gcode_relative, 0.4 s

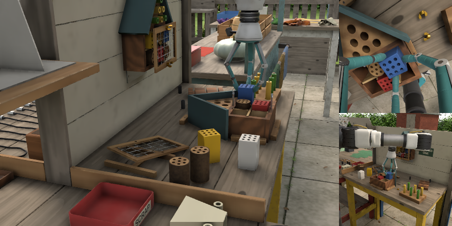R 381 -341 969, 2 6 -100, -100 -6 -2, 41, tips 0 -29 198, 18 11 198, -27 16 199. Base. Camera 738 821 1310, -9 -94 -34, -99 10 -2

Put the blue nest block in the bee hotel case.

G91 G1 X-0.1 Y-0.5 Z-10.5 A0.0 B0.0 C0.0 S26.9
